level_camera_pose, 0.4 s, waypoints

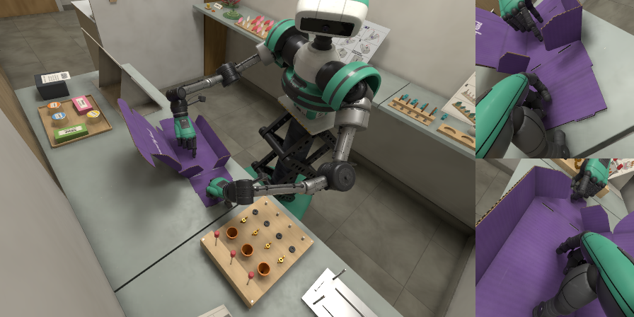R -127 739 735, -1 100 -1, 44 0 -90, 62, tips 15 -6 124, 15 99 125, 6 43 74, -10 40 66, -22 39 59. L 16 756 501, -4 100 5, 64 7 -77, 31, tips 15 -15 107, 16 -79 108, 7 -44 74, -10 -40 66, -21 -39 60. Base. Camera 1574, 8 73 68, 99 -11 0
R468685434499600499544500410062t500500500i500500500m500500500r500500500l500500500 L504689375496600505564507423031t500500500i500500500m500500500r500500500l500500500 B500500500

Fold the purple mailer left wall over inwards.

R469688434500600500544500410047t497511502i502498501r500500499l500500499 L502689379496600505564507423031t500501500
